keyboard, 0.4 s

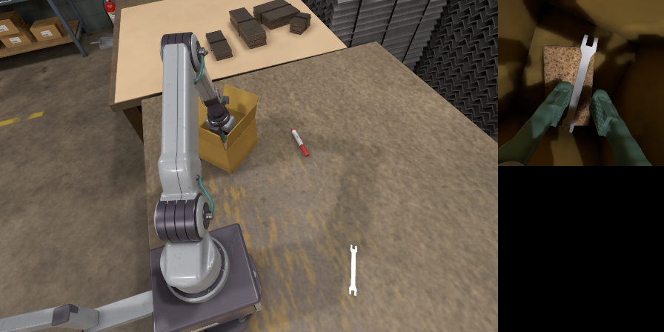R -132 670 609, 7 99 13, 90 -1 -44, 22. Camera 741, -7 81 59, 100 9 0

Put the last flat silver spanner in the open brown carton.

> d7 r103 s7 e2 l1
